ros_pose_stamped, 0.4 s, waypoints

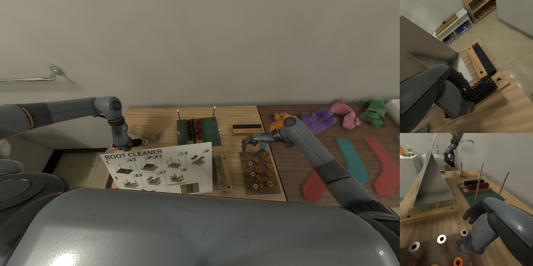R 403 -239 80, -46 26 -85, 49 87 0, 49, tips 17 14 124, 26 79 125, 6 79 125, -13 40 67. L 396 404 106, 17 5 -98, 96 23 18, 24, tips 17 -25 123, 25 -65 124, 6 -66 124, -13 -40 62. Base. Head 4 60. Camera 117 5 741, 50 3 -87, 7 -100 0
right_pose: {position: {x: 0.4027, y: -0.2391, z: 0.0795}, orientation: {x: -0.244, y: -0.930, z: -0.071, w: 0.265}}
right_gripper: {position: 0.0492}
right_thumb: {thumb_x: 0.0171, thumb_y: 0.0137, thumb_z: 0.1236}
right_index: {index_x: 0.0265, index_y: 0.0793, index_z: 0.1247}
right_middle: {middle_x: 0.0056, middle_y: 0.0795, middle_z: 0.1247}
right_ring: {ring_x: -0.0131, ring_y: 0.0404, ring_z: 0.0667}
left_pose: {position: {x: 0.3958, y: 0.4041, z: 0.1056}, orientation: {x: 0.616, y: 0.782, z: 0.072, w: 0.052}}
left_gripper: {position: 0.0239}
left_thumb: {thumb_x: 0.0165, thumb_y: -0.0251, thumb_z: 0.1230}
left_index: {index_x: 0.0252, index_y: -0.0654, index_z: 0.1242}
left_middle: {middle_x: 0.0056, middle_y: -0.0656, middle_z: 0.1241}
left_ring: {ring_x: -0.0132, ring_y: -0.0403, ring_z: 0.0622}
base: {forward: 0.0000, left: 0.0000, turn_left: 0.000}
head: {pan: 0.070, tilt: 1.048}

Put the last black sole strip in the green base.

right_pose: {position: {x: 0.4028, y: -0.2394, z: 0.0794}, orientation: {x: -0.244, y: -0.930, z: -0.072, w: 0.265}}
right_gripper: {position: 0.0497}
right_thumb: {thumb_x: 0.0172, thumb_y: 0.0138, thumb_z: 0.1236}
right_index: {index_x: 0.0265, index_y: 0.0794, index_z: 0.1247}
right_middle: {middle_x: 0.0056, middle_y: 0.0791, middle_z: 0.1246}
right_ring: {ring_x: -0.0133, ring_y: 0.0405, ring_z: 0.0660}
left_pose: {position: {x: 0.4202, y: 0.3407, z: 0.1712}, orientation: {x: 0.510, y: 0.856, z: 0.078, w: 0.040}}
left_gripper: {position: 0.0090}
left_thumb: {thumb_x: 0.0206, thumb_y: -0.0581, thumb_z: 0.1102}
left_index: {index_x: 0.0232, index_y: -0.0456, index_z: 0.1172}
left_middle: {middle_x: 0.0056, middle_y: -0.0478, middle_z: 0.1160}
left_ring: {ring_x: -0.0132, ring_y: -0.0403, ring_z: 0.0592}
